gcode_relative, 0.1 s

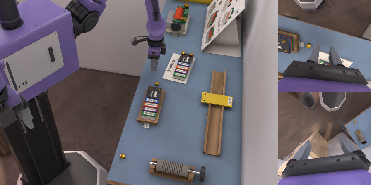R 361 -223 393, 0 0 -100, 0 100 0, 94. L 203 501 57, 0 0 -100, -56 83 0, 34. Base. Camera 905 -367 1018, -47 52 -71, 74 67 0

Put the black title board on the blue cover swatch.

T2 G91 G1 X6.1 Y-4.4 Z-3.6 A-0.1 B-0.1 C0.0 S33.8
